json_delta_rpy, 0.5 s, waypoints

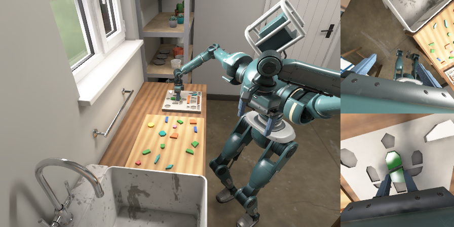R 214 -621 40, -1 0 -100, -57 -82 1, 35. L 381 239 451, 0 0 -100, 0 -100 0, 110. Base. Camera 867 614 887, -35 -74 -58, -90 44 -3

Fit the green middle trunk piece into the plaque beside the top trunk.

{"right": {"rotation": {"roll": -0.2, "pitch": 0.2, "yaw": -0.6}, "grip": 0.42}, "left": {"position": {"x": -0.4, "y": -0.4, "z": -0.5}}, "base": {"forward": 0.5, "left": 0.2, "turn_left": 0.0}}
